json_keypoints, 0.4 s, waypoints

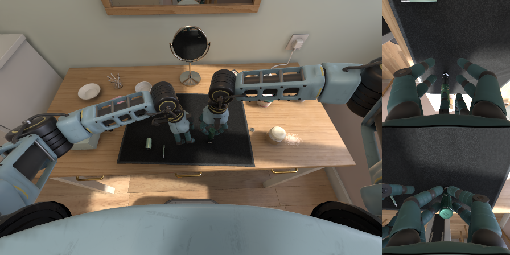R 413 -78 95, 0 2 -100, 0 -100 -2, 7, tips 19 -13 129, 19 10 128, -19 18 130, -19 -18 131. L 398 15 78, 1 -26 -97, 100 0 1, 40, tips 19 28 131, 19 -28 131, -19 -28 131, -19 28 131. Base. Head 0 60. Camera 120 0 617, 49 0 -87, 0 -100 0
{"right": {"points": [413.4, -80.6, 215.4, 413.3, -65.0, 95.6, 413.4, -91.7, 95.1], "thumb": [18.6, -13.2, 129.3], "index": [18.6, 9.7, 128.2], "middle": [-18.6, 18.0, 130.2], "ring": [-18.6, -17.6, 130.7]}, "left": {"points": [397.2, 45.7, 194.3, 427.8, 14.8, 78.6, 367.9, 14.5, 78.3], "thumb": [18.6, 28.1, 131.1], "index": [18.6, -28.0, 130.7], "middle": [-18.6, -27.7, 130.8], "ring": [-18.6, 28.3, 131.0]}, "base": [0.0, 0.0, 0.000], "head": [-0.001, 1.051]}

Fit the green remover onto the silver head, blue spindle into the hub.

{"right": {"points": [413.4, -80.6, 210.5, 413.4, -65.3, 90.8, 413.4, -91.5, 90.3], "thumb": [18.6, -13.0, 129.2], "index": [18.6, 9.4, 128.1], "middle": [-18.6, 10.5, 128.3], "ring": [-18.6, -9.3, 127.7]}, "left": {"points": [397.2, 45.5, 194.3, 427.9, 14.6, 78.6, 368.0, 14.3, 78.3], "index": [18.6, -28.9, 130.7], "middle": [-18.6, -27.7, 130.7], "ring": [-18.6, 28.4, 130.9]}, "base": [-0.1, 0.1, 0.000], "head": [-0.002, 1.051]}
